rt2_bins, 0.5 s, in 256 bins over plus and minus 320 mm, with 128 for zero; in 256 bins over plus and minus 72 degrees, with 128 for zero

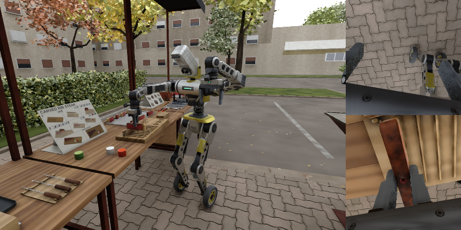R 595 -95 114, -1 0 -100, -91 -41 1, 19. L 465 419 323, 0 0 -100, 0 -100 0, 110. Base. Camera 1381 937 518, -73 -63 -26, -65 76 -1

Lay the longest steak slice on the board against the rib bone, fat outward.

0 128 129 122 128 128 128 219 128 128 128 128 128 128 0 128 128 128
